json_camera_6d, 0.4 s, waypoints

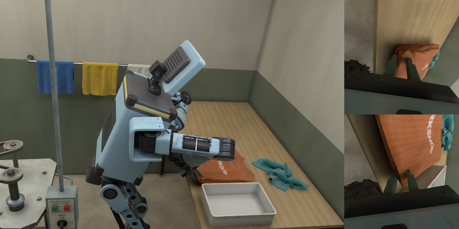R 142 343 1764, 59 63 51, 79 -60 -17, 26. L 104 236 1954, 60 65 47, 79 -59 -19, 26. Base. Camera 1981, 11 -87 -47
{"right": {"position": [0.142, 0.343, 1.764], "rotation": [-0.195, -0.496, 0.846, 0.786, -0.595, -0.168], "gripper": 0.026}, "left": {"position": [0.104, 0.236, 1.954], "rotation": [-0.152, -0.481, 0.864, 0.787, -0.587, -0.188], "gripper": 0.026}, "base": [0.000, 0.000, 0.000]}

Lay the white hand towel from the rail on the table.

{"right": {"position": [0.120, 0.332, 1.752], "rotation": [-0.194, -0.493, 0.848, 0.898, -0.437, -0.049], "gripper": 0.026}, "left": {"position": [0.082, 0.225, 1.944], "rotation": [-0.155, -0.474, 0.867, 0.904, -0.423, -0.069], "gripper": 0.026}, "base": [0.000, 0.000, 0.000]}
